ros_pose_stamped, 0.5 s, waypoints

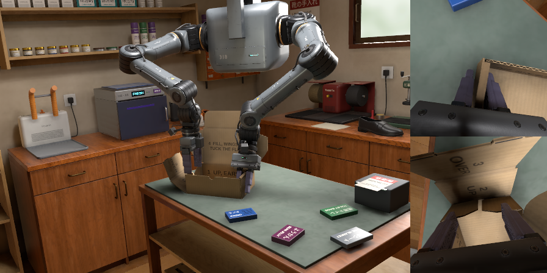R 390 -88 921, 1 0 -100, -100 -5 -1, 78. L 421 124 865, 46 2 -89, 6 -100 1, 21. Base. Camera 1622 620 1359, -86 -45 -22, -45 89 -7
right_pose: {position: {x: 0.3901, y: -0.0879, z: 0.9210}, orientation: {x: -0.726, y: 0.688, z: -0.005, w: 0.003}}
right_gripper: {position: 0.0777}
left_pose: {position: {x: 0.4211, y: 0.1238, z: 0.8648}, orientation: {x: -0.971, y: -0.029, z: -0.237, w: 0.003}}
left_gripper: {position: 0.0214}
base: {forward: 0.0000, left: 0.0000, turn_left: 0.000}

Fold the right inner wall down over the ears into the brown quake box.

right_pose: {position: {x: 0.3893, y: -0.0895, z: 0.9179}, orientation: {x: -0.736, y: 0.676, z: -0.006, w: 0.008}}
right_gripper: {position: 0.0769}
left_pose: {position: {x: 0.4221, y: 0.1218, z: 0.8525}, orientation: {x: -0.964, y: -0.027, z: -0.266, w: 0.002}}
left_gripper: {position: 0.0211}
base: {forward: 0.0001, left: -0.0001, turn_left: 0.000}
